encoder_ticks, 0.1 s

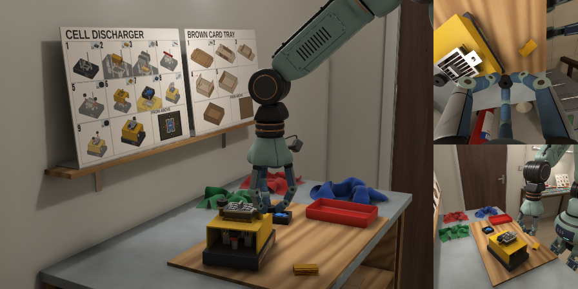R joints -10 18 105 -2 48 -124, 446 81 150, -1 0 -100, -71 70 0, 21, tips 0 -18 146, 15 9 146, -16 9 145. Torso joints 262. Base. Camera -24 1043 495, 52 -83 -20, -85 -53 -1
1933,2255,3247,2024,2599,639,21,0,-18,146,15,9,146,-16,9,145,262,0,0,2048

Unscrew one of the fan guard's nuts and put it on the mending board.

1905,2285,3303,2017,2513,947,6,0,-7,141,0,1,138,-2,2,139,262,0,0,2048
